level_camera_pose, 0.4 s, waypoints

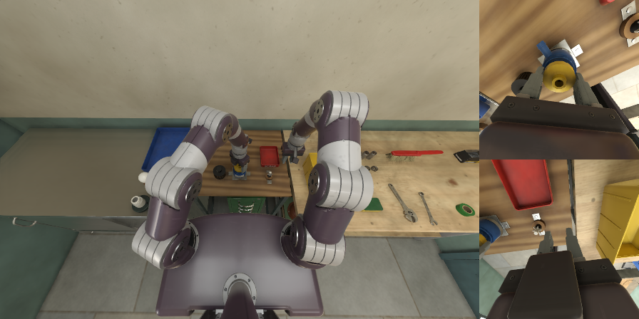R 244 693 438, -1 100 0, 100 1 1, 28. L -2 748 433, 0 100 0, 70 0 -71, 58. Base. Head 0 57. Camera 834, 0 84 54, 100 0 0
R561673360499600500600501501028 L500687358500600500570500429058 B500500500 E500500

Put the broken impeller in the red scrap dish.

R544674359500600500600500500028 L492679358500600500570500428047 B499500500
